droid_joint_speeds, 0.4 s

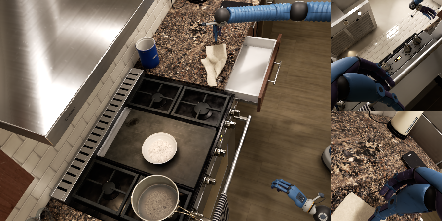R joints 65 55 -38 63 28 -111 102, 778 -817 997, 14 3 -99, -42 -90 -8, 47, tips 15 10 144, 23 73 142, 6 73 142, -11 73 138. L joints 56 32 -74 61 4 39 57, 904 92 737, 38 -73 -56, -27 50 -83, 37, tips 15 -16 145, 23 -67 142, 6 -67 142, -11 -68 137. Torso joints 367. Camera 1418 565 2310, -9 -61 -79, -92 36 -17

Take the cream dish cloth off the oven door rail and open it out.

[-0.09, -0.05, -0.09, -0.09, -0.17, 0.13, 0.03, 0.67, 0.000, 0.006, 0.000, 0.000, -0.010, 0.000, 0.000, -0.013, -0.001, 0.000, -0.012, 0.000, 0.00, 0.00, 0.00, 0.00, 0.00, 0.00, 0.00, 0.69, 0.000, 0.000, 0.000, 0.000, 0.000, 0.000, 0.000, 0.000, 0.000, 0.000, 0.000, 0.000, 0.000]
